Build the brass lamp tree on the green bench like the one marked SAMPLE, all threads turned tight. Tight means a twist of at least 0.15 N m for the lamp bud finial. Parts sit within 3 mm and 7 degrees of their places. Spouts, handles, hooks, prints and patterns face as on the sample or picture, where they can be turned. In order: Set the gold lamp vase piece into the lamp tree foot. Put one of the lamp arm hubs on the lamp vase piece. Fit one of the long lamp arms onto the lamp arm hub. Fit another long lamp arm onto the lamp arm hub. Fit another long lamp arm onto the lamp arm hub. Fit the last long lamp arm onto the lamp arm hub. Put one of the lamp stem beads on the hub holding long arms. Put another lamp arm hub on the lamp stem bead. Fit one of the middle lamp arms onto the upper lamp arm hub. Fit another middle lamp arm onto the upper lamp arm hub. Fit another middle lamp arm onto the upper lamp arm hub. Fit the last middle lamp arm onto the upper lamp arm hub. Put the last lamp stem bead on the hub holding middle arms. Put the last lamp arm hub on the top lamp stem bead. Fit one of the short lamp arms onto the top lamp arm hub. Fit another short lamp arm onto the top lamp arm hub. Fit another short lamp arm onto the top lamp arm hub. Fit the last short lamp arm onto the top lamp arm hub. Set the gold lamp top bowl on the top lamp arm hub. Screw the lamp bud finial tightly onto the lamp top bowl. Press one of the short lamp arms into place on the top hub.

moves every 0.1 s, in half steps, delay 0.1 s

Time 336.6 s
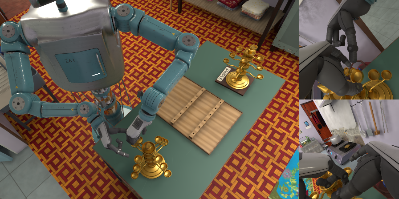C557 R465707330590542488487500401059t515496624i515597625m506543574e354688371 L474715338503600497570500571031t515485624i515422625m506456575e529662416

L498520499
L499512498500496500500
L497504495500490500500
L492500492500480500500
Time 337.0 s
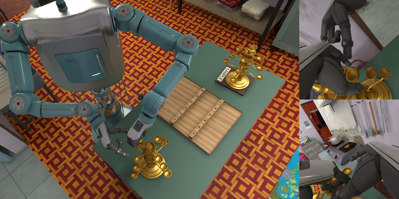C557 R465707330590542488487500401059t515496624i515597625m506543574e354688371 L474718338503600497569500573031t515485624i515422625m506456575e528663416

L490500489500472500500
L491500487500470500500
L491500487500470500500
L493500488500474500500
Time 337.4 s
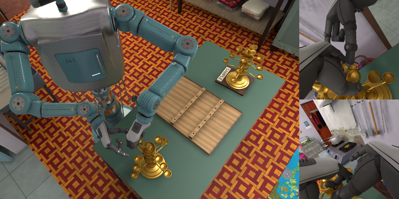C557 R465707330590542488487500401059t515496624i515597625m506543574e354688371 L472718336504600498553500585031t515485624i515422625m506456575e527664414

L494500490500480500500
L496498491498484499500t500498500
L496498493498486499500t501496500
L494500492500490500500t501494500
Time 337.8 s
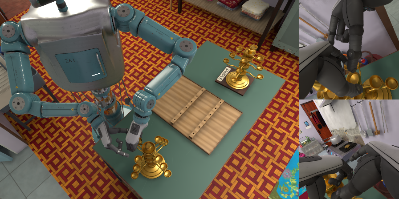C557 R465707330590542488487500401059t515496624i515597625m506543574e354688371 L472718334504600498540500592035t514489624i515422625m506456575e526665413

L494500492500492500500t501493500
L496500493500494500500t502491500
L495498495499494502500t503490500
L495498495499498502500t503488500
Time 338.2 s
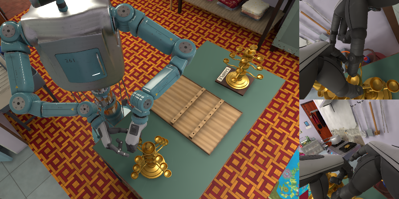C557 R465707330590542488487500401059t515496624i515597625m506543574e354688371 L471718333505600499535499594036t513491624i515422625m506456575e525666412

L498500499498508499500t504487500e503494503
L505500514498536499500t504486499e514484516
L512500524500560500500t504485499
R500502500 L512498518499548502500
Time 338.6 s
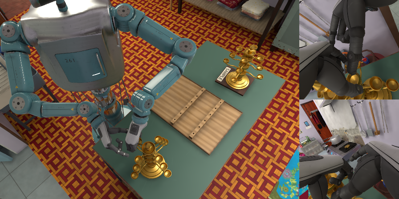C557 R465707330590542488487500401059t515496624i515597625m506543574e354688371 L472718335504600498549500587030t516484624i515422625m506456575e527663414

L507498506
Lt500497500
Lt499500500
Lt498501500
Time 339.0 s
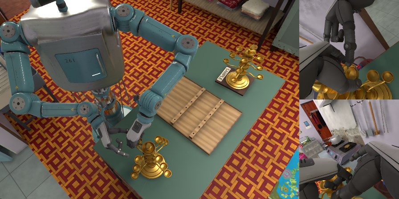C557 R465707330590542488487500401059t515496624i515597625m506543574e354688371 L473718337503600497561500579023t518478624i515422625m506456575e528663415

L499500498500496500500t498503500
L495500495500486500500t498503500
L492500490500478500500t498504500
L493500488500474500500t498503500
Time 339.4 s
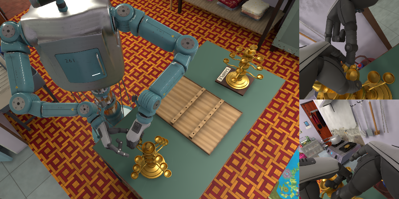C557 R465707330590542488487500401059t515496624i515597625m506543574e354688371 L472718336503600498554500584028t515482624i515422625m506456575e527663415

L493500488500474500500t499502500
L492500490500478500500
L494500490500482500500
L494500490500486500500
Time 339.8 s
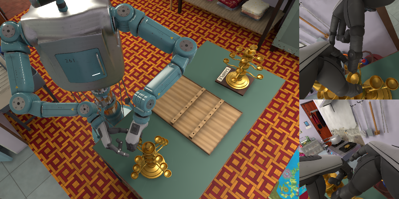C557 R465707330590542488487500401059t515496624i515597625m506543574e354688371 L472718334504600498539500592035t513489624i515422625m506456575e526664413

L494500492500488500500t502494500
L494500492500490500500t503492500
L495500495500492500500t504490500
L495500495498494499500t504489500
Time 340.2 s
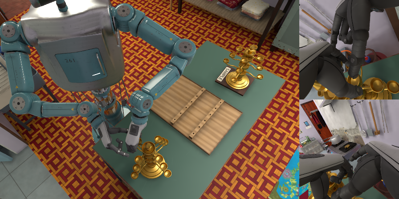C557 R465707330590542488487500401059t515496624i515597625m506543574e354688371 L471718333504600499532499595037t512491624i515422625m506456575e525665411

Lt505487499
Lt506486499
L498500506500520500500t506485499
L507500520500552500500t506484499
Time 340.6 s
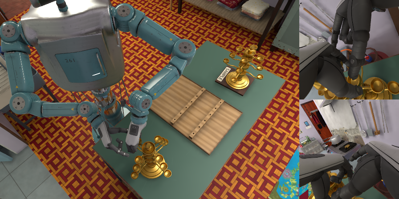C557 R465707330590542488487500401059t515496624i515597625m506543574e354688371 L471718334505600499535500594034t514489624i515422625m506456575e525665412

L510498523499558502500t506485499
L507498512499534502500
Lt501494499
Lt500498500
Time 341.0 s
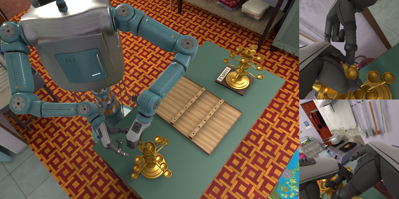C557 R465707330590542488487500401059t515496624i515597625m506543574e353688371 L473718337504600497559500581023t519477624i515422625m506456575e528663415

Lt498500500
Lt498502500i500499500
L500500500t497505500i500497500
Lt497507500
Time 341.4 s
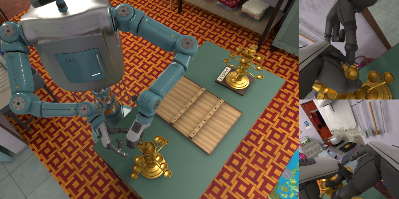C557 R465707330590542488487500401059t515496624i515597625m506543574e354688371 L473718336504600497559500581026t517480624i515421625m506456575e527663415

Lt498507500
hold
Lt499503500
hold
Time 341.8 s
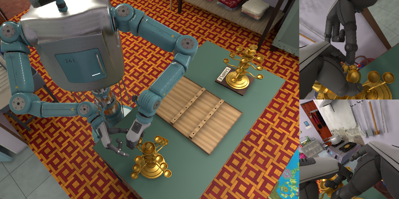C557 R465707330590542488487500401059t515496624i515597625m506543574e354688371 L473718336504600497559500581034t515487624i515419625m506456575e527663415

L498496501
L495490505
L492480506
L487472511
L469460523
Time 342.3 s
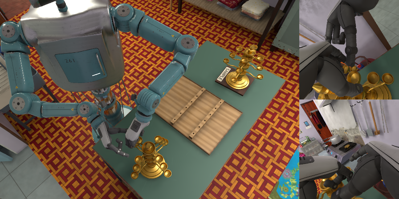C557 R465707330590542488487500401059t515496624i515597625m506543574e354688371 L472715338504600497558500581034t515487624i515419625m506456575e528662415

L451454537e503478497
L438454546
L431460550
L433466551
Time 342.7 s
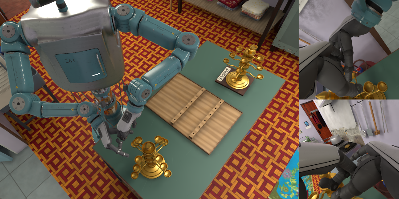C557 R465707330590542488487500401059t515496624i515597625m506543574e353688371 L462706345504600497558500581034t515487624i515419625m506456575e528658414

L429468550
Rt500505501 L436474541i503500501
R500500500500500500500t500508501 L501500498500500500500i504502501
Rt499509502 L507504496i504504501
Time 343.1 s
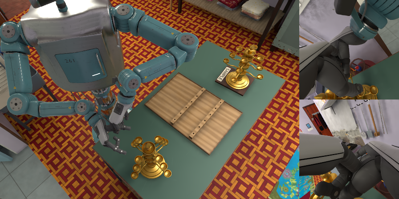C557 R462705332591539488488498401063t516492623i515597625m506543574e349690371 L457703350504600501550497587036t515487624i512415625m506456575e527658412

L507500498i504505501
Rt500504501
hold
hold
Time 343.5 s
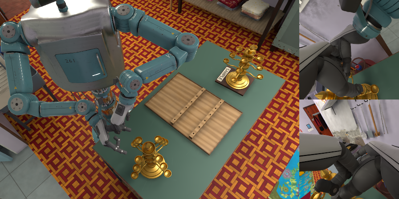C557 R463705332591540488488498401057t515498625i515597625m506543574e351690371 L459703349504600500550497587035t515488624i515419626m506456575e527658413

Rt500502500 L498500501
L504500501
Rt500501500 L507498498
L511496497
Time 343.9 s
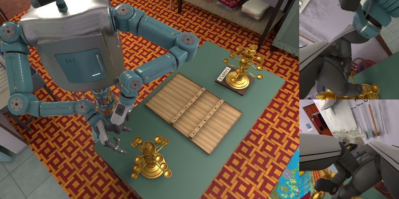C557 R463705332591540488488498401056t515499624i515597625m506543574e351690371 L459703349505600500551498586035t515488624i516419626m506456575e528658413

Rt500500501 L512490495i501501500
Rt500499500 L512480495
R496500499t500499500 L507466498
R494500500 L503452503
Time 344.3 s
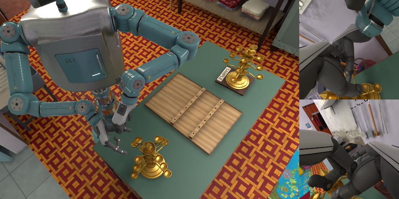C557 R463706332591540488488499401057t516498625i515597625m506543574e351689371 L461700348505600500552498585035t515487624i517419626m506456575e528656414

R487500503 L503444519
R480500505t499499500 L507442535i499500500
R469498508t500499500 L513450555i498499500
R458500510e457500499 L514460572
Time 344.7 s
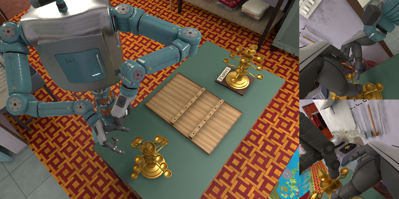C557 R460706332591541488488499401058t515497625i515597625m506543574e347690371 L463689353505600499552498585034t515487624i516420626m506456575e531651418

R454500509e452498500 L516474581
R456500509e454500502 L516484581
R465500507e464502503 L513492568
R476500506e475500502 L511498552
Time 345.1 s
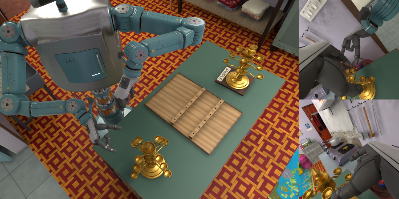C557 R450705335591540488488499401058t515497625i515597625m506543574e337690372 L466684369505600499552498585035t515487624i515419626m506456575e536649432

R487500501 L507500529
L501500511
hold
hold
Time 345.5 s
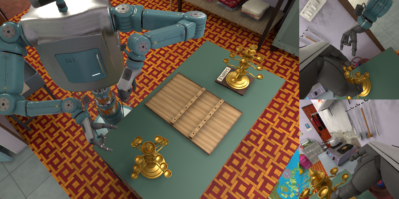C557 R448706335591540488488499401058t515497625i515597625m506543574e336690372 L467684375505600499552498585035t515487624i515419626m506456575e537648435

hold
hold
hold
hold
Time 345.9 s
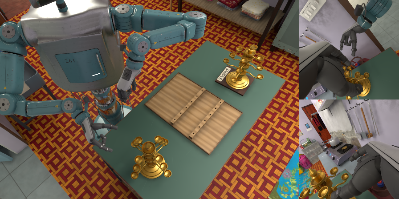C557 R448706335591540488488499401058t515497625i515597625m506543574e336690372 L467684375505600499552498585035t515487624i515419626m506456575e537648435

hold
hold
hold
hold
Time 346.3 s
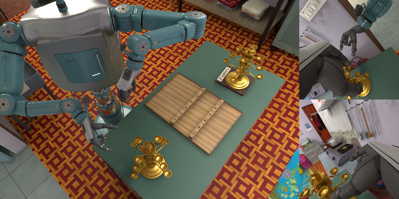C557 R448706335591540488488499401058t515497625i515597625m506543574e336690372 L467684375505600499552498585035t515487624i515419626m506456575e537648435

done
